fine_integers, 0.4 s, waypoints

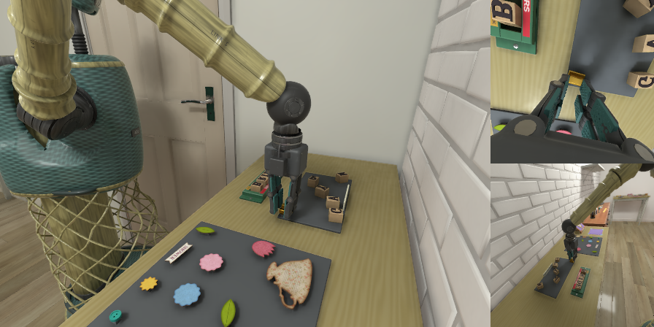R 769 -410 43, 0 0 -100, 90 -43 0, 22. Base. Camera 739 -929 355, -10 92 -38, 99 11 -1
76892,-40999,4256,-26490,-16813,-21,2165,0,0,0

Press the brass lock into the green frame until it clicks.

76897,-41032,5114,-26494,-16815,-20,0,-5,0,-2
